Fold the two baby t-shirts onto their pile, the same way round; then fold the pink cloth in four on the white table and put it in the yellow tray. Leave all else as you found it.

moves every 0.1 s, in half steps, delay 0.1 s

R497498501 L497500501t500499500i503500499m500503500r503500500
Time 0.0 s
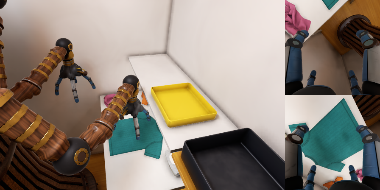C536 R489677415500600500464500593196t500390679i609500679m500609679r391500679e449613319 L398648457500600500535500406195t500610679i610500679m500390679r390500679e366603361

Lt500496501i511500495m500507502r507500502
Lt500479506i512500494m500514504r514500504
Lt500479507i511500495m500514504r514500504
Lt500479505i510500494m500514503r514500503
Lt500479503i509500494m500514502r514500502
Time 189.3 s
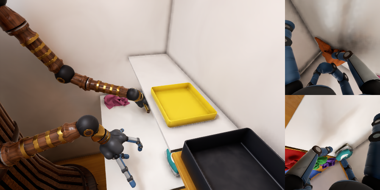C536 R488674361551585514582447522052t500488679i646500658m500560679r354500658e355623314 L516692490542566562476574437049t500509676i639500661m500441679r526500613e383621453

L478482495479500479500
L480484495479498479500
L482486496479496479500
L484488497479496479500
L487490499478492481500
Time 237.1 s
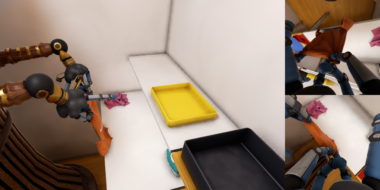C536 R440631388528583548541534416002t500490679i646500658m501511678r526500613e332571299 L429633428547584473443553563001t500506676i639500661m499485681r526500613e299576410

R490458498 L491460496
R494468499 L493470497
R496480498 L494478499
R498490499 L498488499
hold
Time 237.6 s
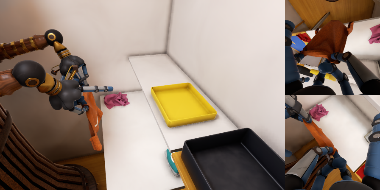C536 R437620387528583548541535416002t500490679i646500658m501511678r526500613e330570298 L426623428547584473443553563001t500506676i639500661m499485681r526500613e297575409

hold
hold
hold
hold
R501500498
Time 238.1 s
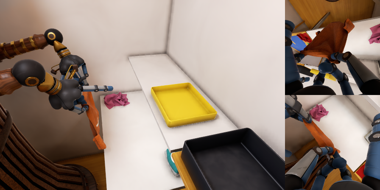C536 R437620387527583548541535416002t500490679i646500658m501511678r526500613e330570298 L426623428547584473443553563001t500506676i639500661m499485681r526500613e297575409

hold
hold
R500500500
hold
hold
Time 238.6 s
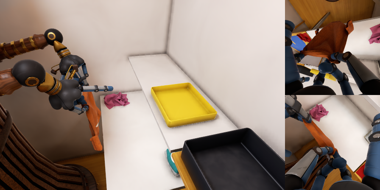C536 R437620387527583548541535416002t500490679i646500658m501511678r526500613e330570298 L426623428547584473443553563001t500506676i639500661m499485681r526500613e297575409

hold
hold
hold
hold
hold
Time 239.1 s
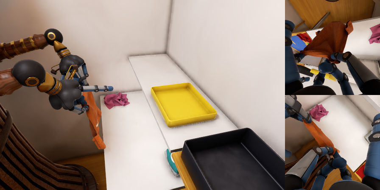C536 R437620387527583548541535416002t500490679i646500658m501511678r526500613e330570298 L426623428547584473443553563001t500506676i639500661m499485681r526500613e297575409

R500502500 L500502500
R500510500e503510499 L500510500e501508498
R501522498e503524499 L500520500e501522498
R501534498e503536499 L500532500e500536500
R500542500e500542500 L500542500e498540499
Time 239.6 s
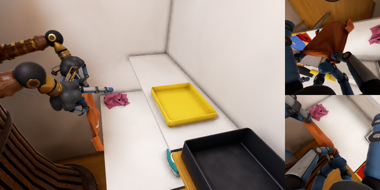C536 R437624387527584548541535416002t500490679i646500658m501511678r526500613e331574298 L426626428547584473443553563001t500506676i639500661m499485681r526500613e297579409

R500552500e500542500 L500552500e498540499
R500548500e500540500 L498548499e498540499
R500540500e500540500 L498542499e498540499
R498538499e500540500 L500538500e500540500
R498540499e500540500 L501540498e500540500
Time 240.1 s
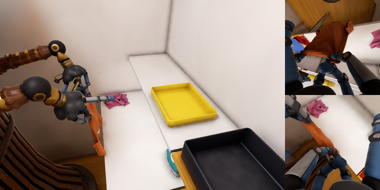C536 R437637387527583548541535416002t500490679i646500658m501511678r526500613e331585298 L426639428547584473443553563001t500506676i639500661m499485681r526500613e297590409

R500542500e500540500 L501540498e500540500
R500538500e501542503 L500538500e500540500
R501540498e500542500 L500540500e500542500
R501540498e500542500 L500540500e500542500
R500540500e500542500 L500540500e500542500
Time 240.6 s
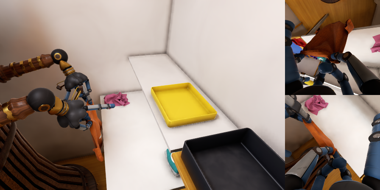C536 R437648387527583548541535416002t500490679i646500658m501511678r526500613e330597298 L426650428547584473443553563001t500506676i639500661m499485681r526500613e297602409

R500540500e500542500 L500540500e500542500
R500542500e500542500 L500542500e500542500
R498540499e500542500 L500538500e500542500
R498530499e502542501 L500530500e500542500
R500518500e502532501 L500518500e500532500
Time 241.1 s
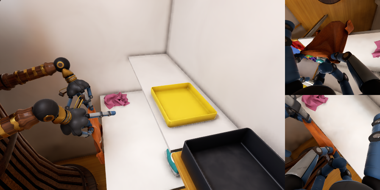C536 R437658387527583548541535416002t500490679i646500658m501511678r526500613e330606298 L426660428547584473443553563001t500506676i639500661m499485681r526500613e297611409

hold
hold
hold
hold
hold
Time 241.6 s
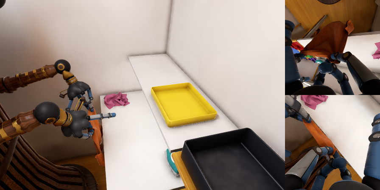C536 R437660387527583548541535416002t500490679i646500658m501511678r526500613e331610298 L426663428547584473443553563001t500506676i639500661m499485681r526500613e297615409

hold
hold
hold
L501502498
R500508500 L500508500
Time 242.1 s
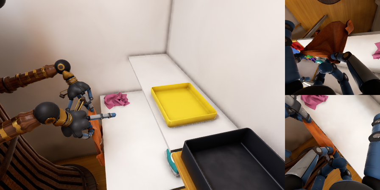C536 R437660387527583548541535416002t500490679i646500658m501511678r526500613e331610298 L426663428547584473443553563001t500506676i639500661m499485681r526500613e297615409

R501516498501498503500 L500516500497502501500
R501526498503498503500 L500526500495502502500
R502534501505498504500 L502534501495502502500
R506544501506498505500 L505544504492504503500
R509552500506498507500 L509552504489504504500
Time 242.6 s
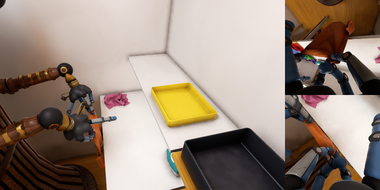C536 R438668387524583551541539418002t500490679i646500658m501511678r526500613e332611298 L426671428545583468443555562001t500506676i639500661m499485681r526500613e299616411

R511554500506498505500 L513554506489502504500
R514552502506498505500 L515554507488502503500
R520548505507498503500 L521550507485502504500
R526546505508498501500 L526546510484502506500
R534540507506500501500 L535538514485502504500
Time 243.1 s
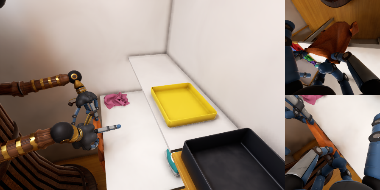C536 R442681388520581556541545421002t500490679i646500658m501511678r526500613e337614299 L431684429541580457442559556001t500506676i639500661m499485681r526500613e307620414

R542532508505500498500 L542532514484500502500
R545524512505500498500 L546526514486498502500
R545520512505500498500 L548520515488496503500
R550514511504502495500 L551512514490496502500
R552510512504502495500 L551506514493496501500
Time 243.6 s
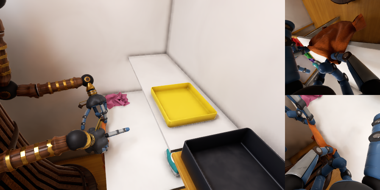C536 R456689392521577560542548423002t500490679i646500658m501511678r526500613e349620303 L445692433540574446440565546001t500506676i639500661m499485681r526500613e326627422

R552506512502502496500 L551502514
R551502514500502496500 L551500514498496499500
R551500514500502496500 L553500513498496499500
R549502513500502496500 L553500515
R552502512501502494500 L551498514499498502500
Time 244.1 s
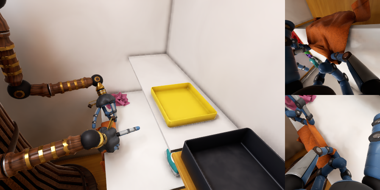C536 R470691396524576560543548423002t500490679i646500658m501511678r526500613e360625308 L460693437541573445439567542001t500506676i639500661m500485681r526500613e339629428

R552500512 L551498514497498501500
R552500512500502496500 L552498512498498499500
R551500514500502496500 L552500512500496500500
R551502514500502496500 L551500514500496500500
R552500512500502496500 L551498514
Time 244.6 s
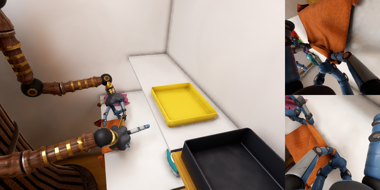C536 R484691400528575560543546423002t500490679i646500658m501511678r526500613e369627312 L473693441542572445437567540001t500506676i639500661m500485681r526500613e350629432

R552502512498502495500 L553498513498496499500
R551502514498502495500 L553500513
R551500514500502496500 L551500514500494500500
R551500514500502496500 L551498514500494500500
R551502514498502495500 L552498512501494498500
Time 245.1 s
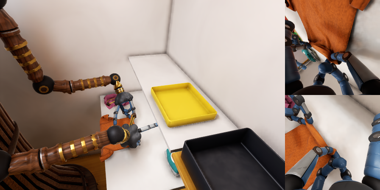C536 R500692404532574559544544421002t500490679i646500658m501511678r526500613e384629317 L489693445544571445435567536001t500506676i639500661m500485681r526500613e365627439

R551502514498502495500 L551500514501494498500
R551502514499502493500 L549500513500494500500
R551502514499502493500 L551498514498494499500
R551504514496502494500 L551500514500492500500
R551504514496502494500 L551502514501492498500
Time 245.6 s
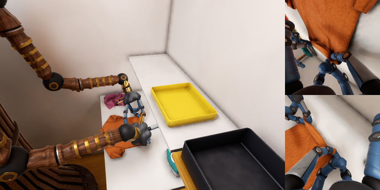C536 R515694408537574557545539420002t500490679i646500658m501511678r526500613e396629322 L504694449547571447434568532001t500506676i639500661m500485681r526500613e377624443

R549506513499502493500 L552504512501494498500
R547506512499504493500 L549504513500494500500
R542508510498504495500 L543506511
R533508508498502495500 L533508508502496501500
R524506506500502496500 L524506506
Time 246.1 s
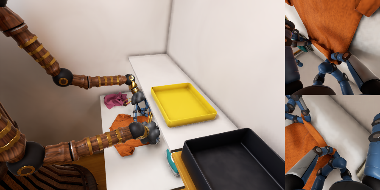C536 R527696412542573555545536418002t500490679i646500658m501511678r526500613e406628326 L517696452549571449432568529001t500506676i639500661m500485681r526500613e390619448

R515502505500502496500 L516502503
R508500501 L508498501501498498500
hold
hold
hold
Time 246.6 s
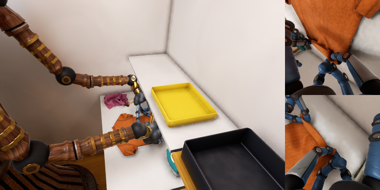C536 R530697412543572554545535418002t500490679i646500658m501511678r526500613e408627326 L519697453550571450432568528001t500506676i639500661m500485681r526500613e392619448

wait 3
R496496498
hold
R498498499
hold
hold
Lt500510503m500494501
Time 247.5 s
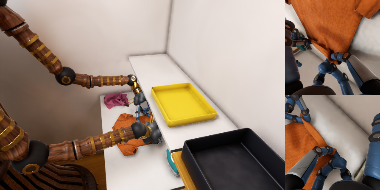C536 R530697412543572554545535418002t500490679i646500658m501511678r526500613e408627326 L519697453550571450432568528001t500506676i639500661m500485681r526500613e391619448

hold
Lt500510503m500494501
Lt500510502m500494501
Lt500510501m500494500
Lt500508501m500494500
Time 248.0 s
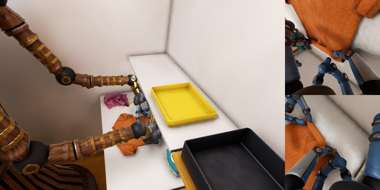C536 R530697412543572554545535418002t500490679i646500658m501511678r526500613e408627326 L519697453550571450432568528023t500521680i639500661m500478681r526500613e391619448

Lt500502499m500494500
Lt500498498m500494500
Lt500497497m500494500
Lt500497498m500494500
Lm500494500
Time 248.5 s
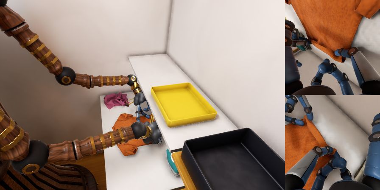C536 R530697412543572554545535418002t500490679i646500658m501511678r526500613e408627326 L519697453550571450432568528033t500523677i639500661m500470681r526500613e391619448

Lt500499499m500494499
Lm500494500
Rt500492502m499506501 Lm500494499
Rt500490502 Lm500494499
Rt500490502 Lm500495499
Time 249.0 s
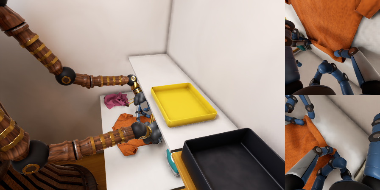C536 R530697412543572554545535418007t500486680i646500658m500513678r526500613e408627326 L519697453550571450432568528041t500521676i639500661m500461680r526500613e391619448

Rt500490502m500506501 Lm500498499
Rt500490501m500506500
Rt500490501m500506500
Rt500490501m500506500
Rt500490500m500506500
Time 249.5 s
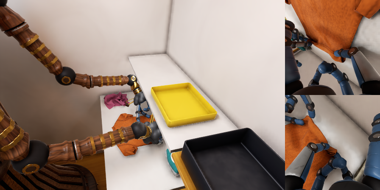C536 R530697412543572554545535418032t500470682i646500658m500521679r526500613e408627326 L519697453550571450432568528043t500521676i639500661m500458679r526500613e391619448

Rm500506500
Rt500497499m500506500
Rt500502498m500506500
Rt500503497m500506499
Rm500505500
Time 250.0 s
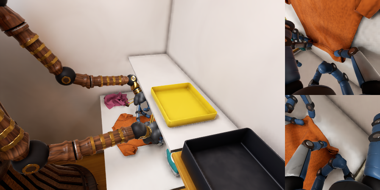C536 R530697412543572554545535418047t500463681i646500658m500529679r526500613e408627326 L519697453550571450432568528043t500521676i639500661m500458679r526500613e391619448

Rt500501499m500504500
hold
hold
hold
hold
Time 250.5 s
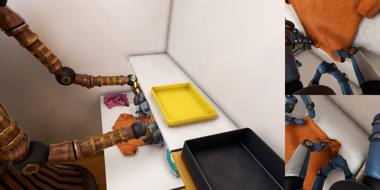C536 R530697412543572554545535418050t500465679i646500658m500535679r526500613e408627326 L519697453550571450432568528043t500521676i639500661m500458679r526500613e391619448

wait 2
R495488498 L489492500
R488478497 L480484500
R483470494 L468478503
R475468493 L460474506
R465470495494498499500 L447476511503500499500
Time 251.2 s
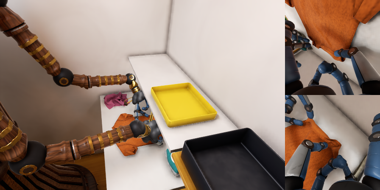C536 R527692412543572554545535418050t500465679i646500658m500535679r526500613e404628325 L514693454550571450432568528043t500521676i639500661m500458679r526500613e385622446

R457474498487494499500 L436478515505502498500
R450480504481492498500 L430484519508502497500
R448482507475490497500 L431486522512502497500
R449484510471488496500 L433488522512504497500
R450488513470486498500 L437488524512506499500
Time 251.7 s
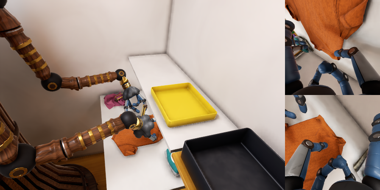C536 R515686412542579545551520416050t500465679i646500658m500535679r526500613e397629323 L497688459551574456434567535043t500521676i639500661m500458679r526500613e368627441

R450488513473488501500 L436486521511506500500
R451488515474488504500 L434482521508508501500
R455488513475486506500 L432478520506508505500
R457488513476486509500 L434474516507508510500
R459490514476484513500 L435470512508508512500
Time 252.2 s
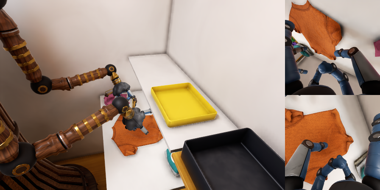C536 R503684415536588531560503420050t500465679i646500658m500535679r526500613e398629325 L481684465548577459436563544043t500521676i639500661m500458679r526500613e359628438

R460492515476484515500 L440466512509510515500
R464492517477484516500 L440466510509508519500
R468492516477484516500 L446466508509508519500
R472494514479486517500 L455470506507506519500
R477494512483490514500 L465474504506506516500
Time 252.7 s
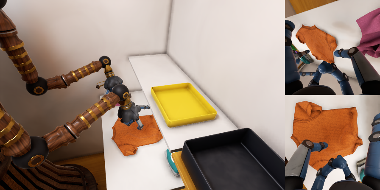C536 R492682418522596515572495430050t500465679i646500658m500535679r526500613e407627331 L464676468534586463431550553043t500521676i639500661m500458679r526500613e354629436

R485496509489492510500 L475480502503504512500
R491496505492494507500 L480484500502504510500
R495498502
hold
R499498497499500502500
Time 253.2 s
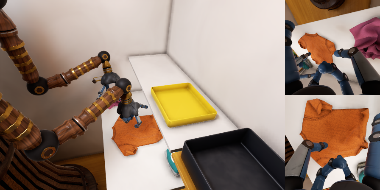C536 R488682420513599506576494436050t500465679i646500658m500535679r526500613e413625336 L457672469525590465429541557043t500521676i639500661m500458679r526500613e355629436

hold
hold
Rr500500501
Rt500489504i495500504m500511504r492500521
Rt500469506i484500512m500535507r456500558
